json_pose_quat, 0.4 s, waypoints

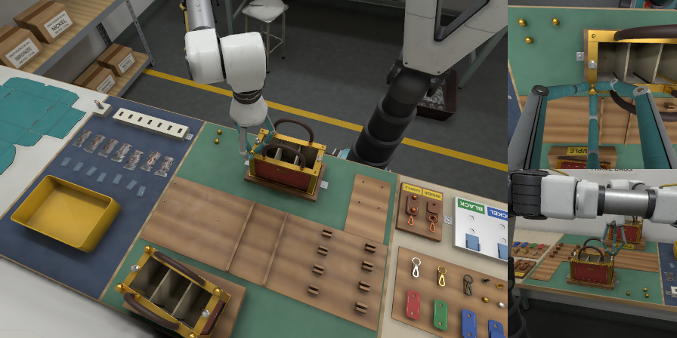R 417 -313 132, 0 1 -100, 35 94 1, 10, tips 0 -10 199, 10 5 199, -10 8 200. Base. Camera 773 -84 740, -44 -28 -86, -49 87 -4
{"arm": {"position": [0.417, -0.313, 0.132], "rotation": [0.001, 0.177, 0.984, 0.004], "gripper": 0.010, "thumb": [0.000, -0.010, 0.199], "index": [0.010, 0.005, 0.199], "middle": [-0.010, 0.008, 0.200]}, "base": [0.000, 0.000, 0.000]}

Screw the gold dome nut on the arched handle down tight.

{"arm": {"position": [0.417, -0.314, 0.133], "rotation": [-0.001, 0.019, 1.000, 0.003], "gripper": 0.011, "thumb": [0.000, -0.011, 0.199], "index": [0.011, 0.005, 0.199], "middle": [-0.011, 0.009, 0.200]}}
